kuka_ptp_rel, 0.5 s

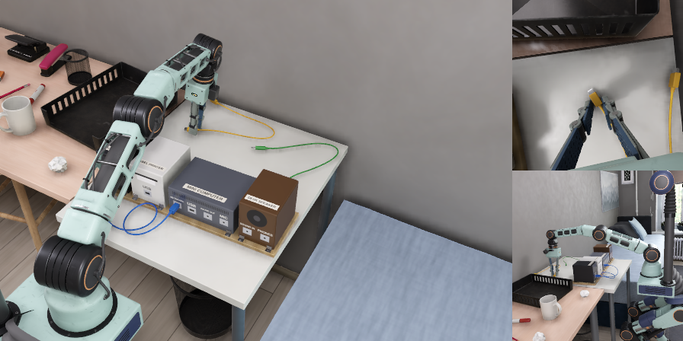R joints -10 61 -9 36 17 84 -94, 703 131 774, -1 16 -99, 99 13 1, 23. Torso joints 132. Base. Camera -449 -637 1815, 67 32 -66, 46 -89 4

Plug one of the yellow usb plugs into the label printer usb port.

PTP_REL {A1 -0.11, A2 2.80, A3 0.99, A4 -5.69, A5 -2.01, A6 3.81, A7 -7.57}
